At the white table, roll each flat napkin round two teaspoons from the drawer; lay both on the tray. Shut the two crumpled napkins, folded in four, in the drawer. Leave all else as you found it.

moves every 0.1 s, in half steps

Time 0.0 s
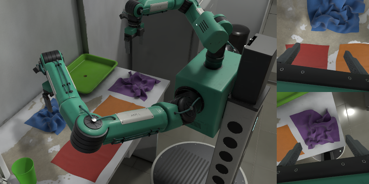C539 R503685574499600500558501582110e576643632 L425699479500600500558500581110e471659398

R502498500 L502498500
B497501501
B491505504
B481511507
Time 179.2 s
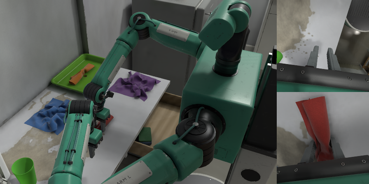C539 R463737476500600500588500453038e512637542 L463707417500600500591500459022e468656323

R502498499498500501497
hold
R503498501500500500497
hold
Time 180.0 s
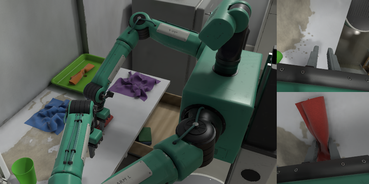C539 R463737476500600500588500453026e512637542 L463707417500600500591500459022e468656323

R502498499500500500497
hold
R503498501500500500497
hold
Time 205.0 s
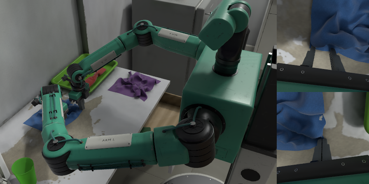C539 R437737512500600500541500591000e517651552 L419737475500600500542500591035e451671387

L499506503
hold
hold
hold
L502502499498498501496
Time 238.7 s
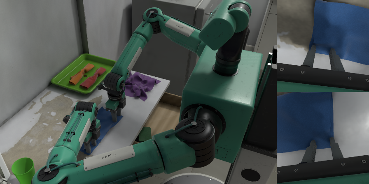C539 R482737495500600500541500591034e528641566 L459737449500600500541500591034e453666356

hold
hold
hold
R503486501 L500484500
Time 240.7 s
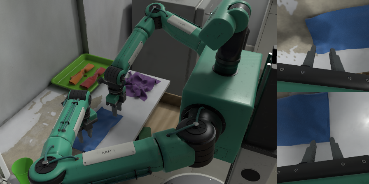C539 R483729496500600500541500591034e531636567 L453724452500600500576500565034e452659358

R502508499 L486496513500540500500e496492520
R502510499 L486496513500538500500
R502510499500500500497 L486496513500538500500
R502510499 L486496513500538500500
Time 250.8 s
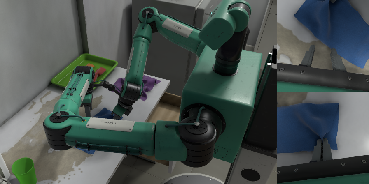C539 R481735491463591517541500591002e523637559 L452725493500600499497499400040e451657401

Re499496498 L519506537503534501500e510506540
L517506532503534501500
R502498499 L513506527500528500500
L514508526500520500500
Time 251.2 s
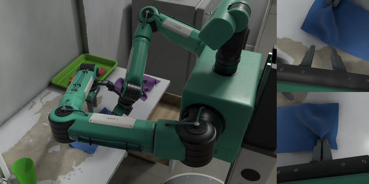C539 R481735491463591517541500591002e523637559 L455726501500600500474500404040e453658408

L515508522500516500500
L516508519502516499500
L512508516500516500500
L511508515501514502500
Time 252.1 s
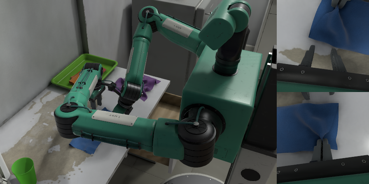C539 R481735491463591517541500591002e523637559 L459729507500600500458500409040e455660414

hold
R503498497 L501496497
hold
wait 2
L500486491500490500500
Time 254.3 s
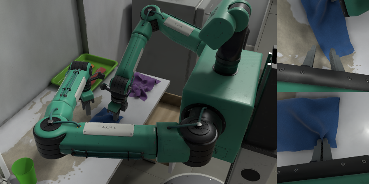C539 R481735492487599506541500591002e526637562 L452710477500600500551500414034e449649384

R502500499496500491500 L495484441500460500500
R504500498496500491500 L495484436500462500500
R504500500497500493500 L496484434498462501497
R504502500497500493500 L495486432498460501500
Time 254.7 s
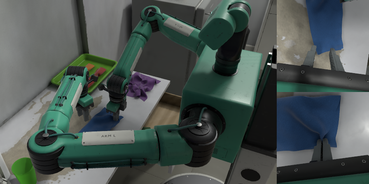C539 R482735492493600503541500591002e526638562 L451707464499600500573501432031e450648371

R503502501496500491500 L495488432499460498500e509492434
R503502501496500491500 L495490427499462498500e512492435
R504502500495500494500 L494492430500464500500e515496432
L497494455500476500500
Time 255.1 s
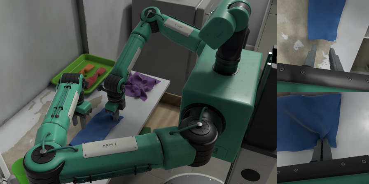C539 R482736492499600501541500591002e526639563 L449705451500600500588500452031e452647356

R503500501499500498500 L501498484
hold
hold
hold
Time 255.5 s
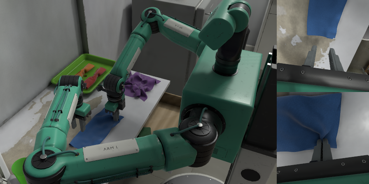C539 R482736492500600500541500591002e526640563 L449705447500600500591500459031e453647354

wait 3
L503498501
hold
hold
R503500503500500500510
R504500505500500500511
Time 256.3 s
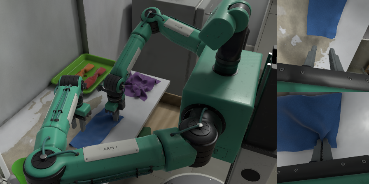C539 R482736492500600500541500591012e526640563 L449705448500600500591500459031e453647354

R504500505
R504498505500500500507
R504498505
R505500506500500500506
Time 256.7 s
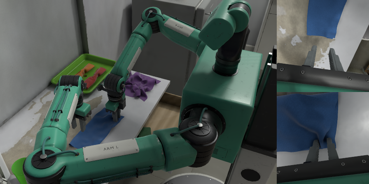C539 R483736493500600500541500591020e527640564 L449705448500600500591500459031e453647354

R505500506
R505498506500500500507
R505498506
R506500508500500500507
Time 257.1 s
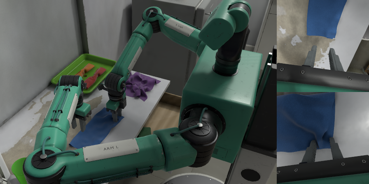C539 R483736494500600500541500591033e528640565 L449705448500600500591500459031e453647354

R506500508
R506498508500500500505
R506494508
R509492509
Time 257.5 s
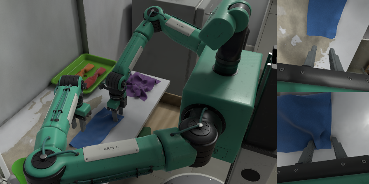C539 R484736496500600500541500591045e529640566 L449705448500600500591500459031e453647354

hold
R503496503
hold
hold
R497482499500500500505e498486496
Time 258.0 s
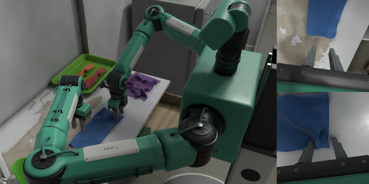C539 R485736497500600500541500591045e530639567 L449705448500600500591500459031e453647354

R494464496500500500510
R490456493
R490462489500500500509
R486466484 L503498501
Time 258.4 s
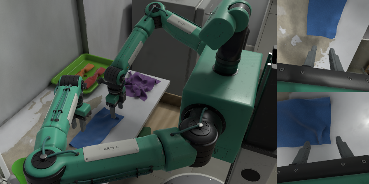C539 R483728496500600500541500591064e530634566 L449705448500600500591500459031e453647354

R482470480500500500508
R477470475
R475470470501500502509
R472474462
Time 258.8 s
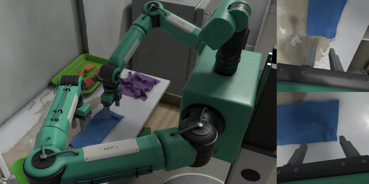C539 R478722491500600500541500591081e527632562 L449705448500600500591500459031e453647354

R467476458500500500509
R465480452
R467482452e466496454
R479488468
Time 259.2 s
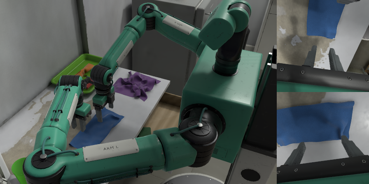C539 R471718481501600500541500591090e520631553 L449705448500600500591500459031e453647354

hold
hold
hold
hold
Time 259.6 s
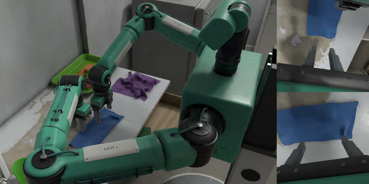C539 R470717479500600500541500591090e519630552 L449705448500600500591500459031e453647354

hold
R489526496500502500496
R476552491500504500500
R472562491500506500497
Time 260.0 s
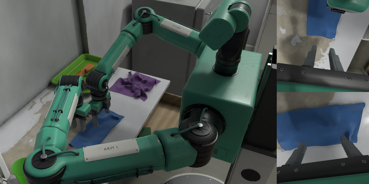C539 R467723478501600500542500591086e517634550 L449705448500600500591500459031e453647354

R474552492
R481542493499504503497
R488532497501504502500
R493524499500504500500
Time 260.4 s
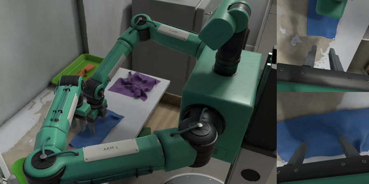C539 R462733477501600500546499589080e513641546 L449705448500600500591500459031e453647354

R496518500
R498514501
R500512500
R500508500
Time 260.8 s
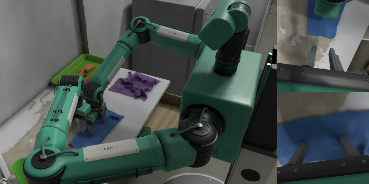C539 R461737477501600500546500589080e513644545 L449705448500600500591500459031e453647354

R502504499
hold
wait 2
R503500501500500500496
hold
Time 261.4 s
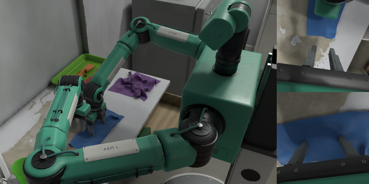C539 R461737476500600499546501589076e513644545 L449705448500600500591500459031e453647354

R503500501502500499497
hold
hold
hold
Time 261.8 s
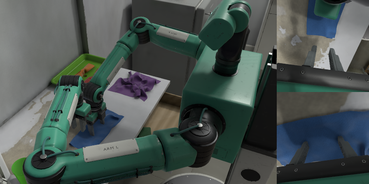C539 R461737476500600500546500589073e513644545 L449705448500600500591500459031e453647354

R503502503500500500496
hold
R503500503500500500496
hold
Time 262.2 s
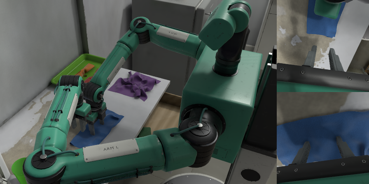C539 R461737476500600499546501589065e513644545 L449705448500600500591500459031e453647354

R503500501502500499496
hold
R503500501500500500496
hold
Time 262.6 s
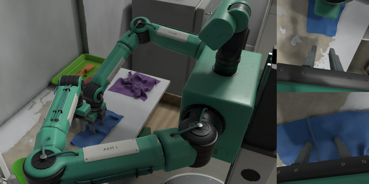C539 R461737476500600499546501589057e513644545 L449705448500600500591500459031e453647354

R503500501500500500496
hold
R503500501502500499496
hold
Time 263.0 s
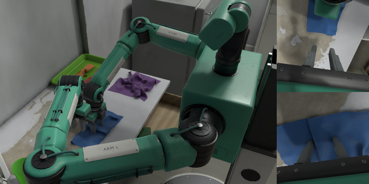C539 R461737476500600500546500589049e513644545 L449705448500600500591500459031e453647354

R503500501500500500496
hold
R503500503500500500496
hold
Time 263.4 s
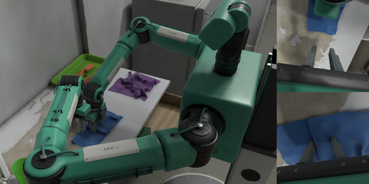C539 R461737476500600499546500589041e513644545 L449705448500600500591500459031e453647354

R504500500500500500496
R503500501
R503500501502500499496
hold
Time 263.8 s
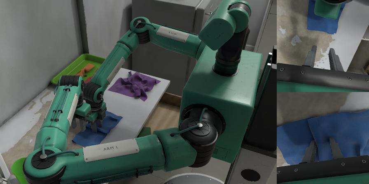C539 R461737476500600500546500589033e513644545 L449705448500600500591500459031e453647354

R503500501500500500496
hold
R503500503500500500496
hold
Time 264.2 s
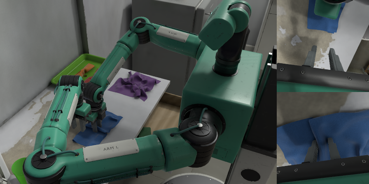C539 R461737476500600500546500589026e513644545 L449705448500600500591500459031e453647354

R503500501500500500496
hold
R503500501500500500496
hold
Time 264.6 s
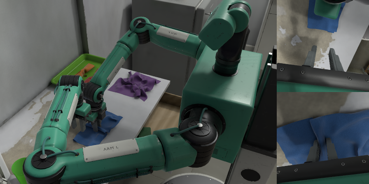C539 R461737476500600500546500589018e513644545 L449705448500600500591500459031e453647354

R503500501500500500496
hold
R503500501500500500496
hold
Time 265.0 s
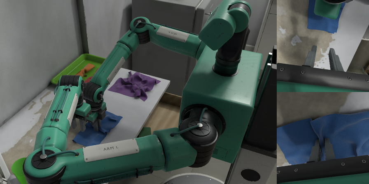C539 R461737476500600500546500589011e513644545 L449705448500600500591500459031e453647354

R503502501500500500497
hold
R503500501500500500497
hold
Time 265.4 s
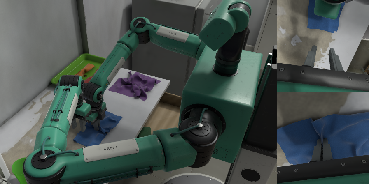C539 R461737476500600500546500589002e513644545 L449705448500600500591500459031e453647354

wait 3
R503500501500500500505
hold
R503494501
R503486501
R503482501e498488496
R503480501
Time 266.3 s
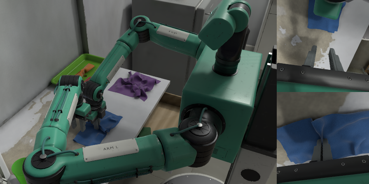C539 R461734476500600500546500589002e513642545 L449705448500600500591500459031e453647354

R503480501
R503480501
R503482501
R503482501
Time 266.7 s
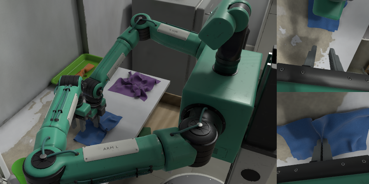C539 R461731477500600500546500589002e513640545 L449705448500600500591500459031e453646354

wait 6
R503498501
hold
hold
R503486501
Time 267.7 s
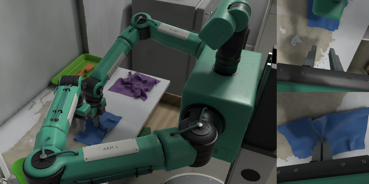C539 R461730477500600500546500589002e513639546 L449705448500600500591500459031e453646354

R503474501
R503468501
R503468501
R502468499
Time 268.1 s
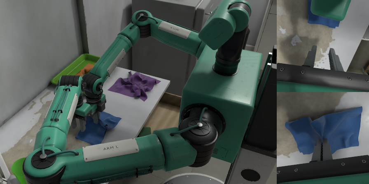C539 R461724477500600500546500589002e514636546 L449705448500600500591500459031e453646354

R502468499
R503468501
R501468502
R501468502
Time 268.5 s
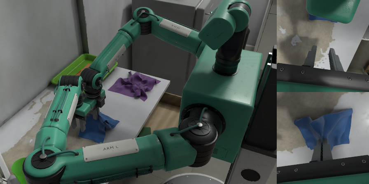C539 R461718477500600500546500589002e515633547 L449705448500600500591500459031e453646354

R503468501
R503468501
R503468501
R503468501
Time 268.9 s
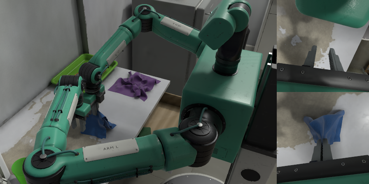C539 R461712477500600500546500589002e516630548 L449705448500600500591500459031e453646354

R503468501e503482497
R503468501
R502466499
R502468499
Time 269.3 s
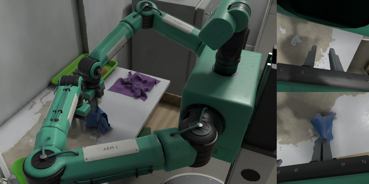C539 R461706477500600500546500589002e517626547 L449705448500600500591500459031e453647354

R503470501
R503480501
R503490501
hold
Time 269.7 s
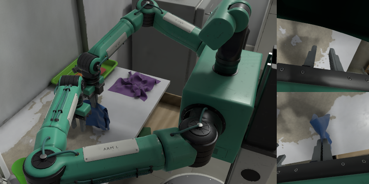C539 R461701477500600500546500589002e518624548 L449705448500600500591500459031e453647354

hold
hold
hold
hold
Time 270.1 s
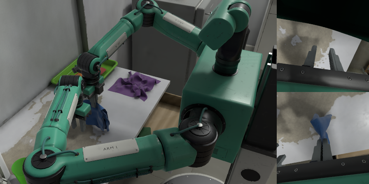C539 R461701477500600500546500589002e518624548 L449705448500600500591500459031e453647354

R502500499
R500510496496500502500
R499520494491500504500
R500526496489500505500
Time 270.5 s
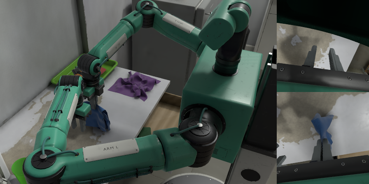C539 R461703476499600497546503589002e518626548 L449705447500600500591500459031e453647354

R501524497487500506500
R503524501485500507500
R504524505485500509500
R510526513485500509500
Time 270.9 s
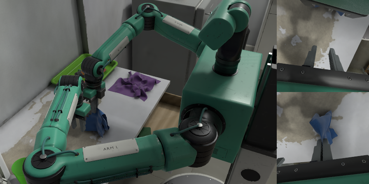C539 R461709476494599487546514588002e520632554 L449705448500600500591500459031e453647354

R512524521482500508500
R514524526482500508500
R516524530482500508500
R519524531484500508500e542532549
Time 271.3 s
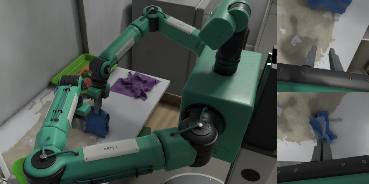C539 R463714481489596474544528585002e527639564 L449705448500600500591500459031e453647354

R517522532484500508500e543528544
R516522530482500508500
R515522528482500508500
R514520526484500508500
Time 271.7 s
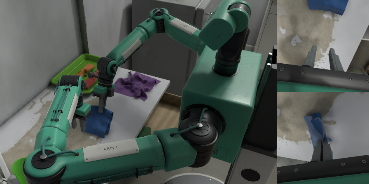C539 R466719486484592464543539581002e537645574 L449705448500600500591500459031e453647354

R514522525485500507500
R515522524487500506500
R514522525487500506500 L502498499
R514520525487500506500
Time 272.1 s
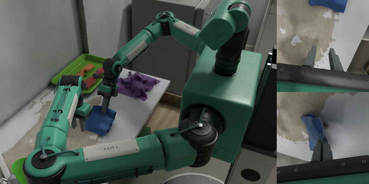C539 R468724493480586454540550576002e545652580 L449705448500600500591500459031e453647354

R514522525487500506500
R513520523488500508500
R513520523488500508500
R514518520485500507500
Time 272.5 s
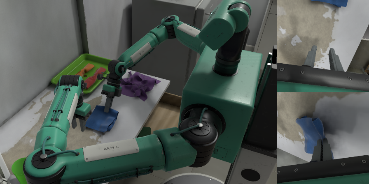C539 R471729498476581446538559571002e553659584 L449705448500600500591500459031e453647354

R513516518485500507500
R510514517489500505500
R510512517491500504500
R509510515491502504500
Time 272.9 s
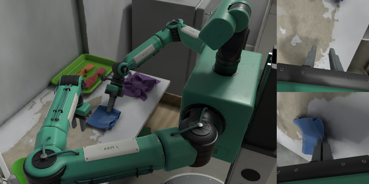C539 R473732502473575439536566566003e561665587 L449705448500600500591500459031e453647354

R509510514491502504500
R506506508
hold
hold
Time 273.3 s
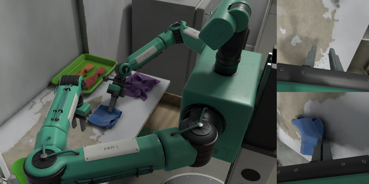C539 R474734504471572437535569563003e564667588 L449705448500600500591500459031e453647354

hold
hold
R501498497
R500498496
hold
